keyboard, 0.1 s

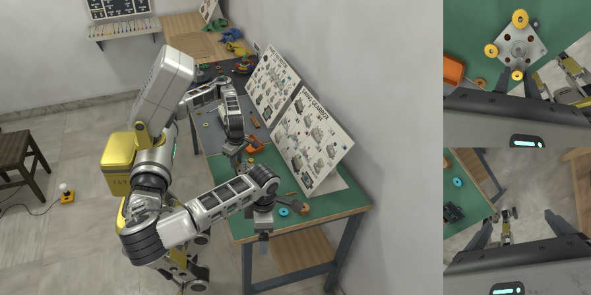R 69 763 497, 0 100 0, 0 0 -100, 110. L 15 930 931, 0 100 0, -67 0 -75, 29. Base. Camera 1055, -3 67 74, 100 5 0

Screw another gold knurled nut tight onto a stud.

L> q12
